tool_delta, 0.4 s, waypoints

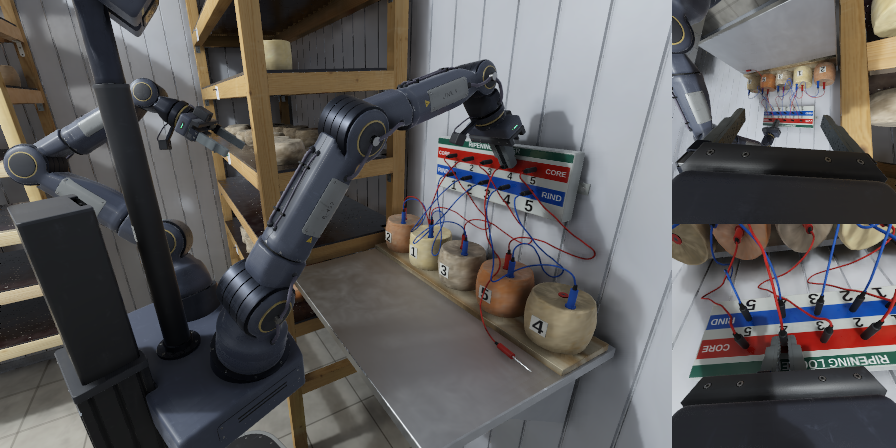R 398 167 801, 53 81 25, -43 0 90, 11. L -267 112 861, 82 58 -5, 6 0 100, 110. Base. Camera 1404, -2 36 93, 100 5 0

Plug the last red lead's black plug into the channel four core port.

R505501498500502500515 L500499499 B499500500
